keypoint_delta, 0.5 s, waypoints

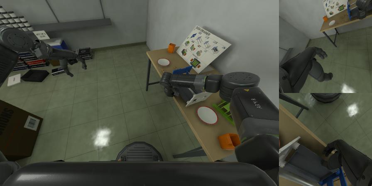R 293 588 442, 84 42 35, -40 91 -14, 18, tips 15 30 124, 24 63 125, 6 63 125, -10 40 66, -21 39 60. L -336 336 398, 0 100 0, -57 0 -82, 61, tips 15 -9 124, 23 -85 125, 6 -84 125, -10 -40 66, -22 -39 59. Base. Head 0 52. Camera 628, 0 81 59, 100 0 0

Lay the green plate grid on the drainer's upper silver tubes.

R467472489502495500499503499t500500500i500500500m500500500r500500500l500500500 L501499499497501497502501504t500501500i500499500m500500500r500500500l500500500 B500500500 E500499
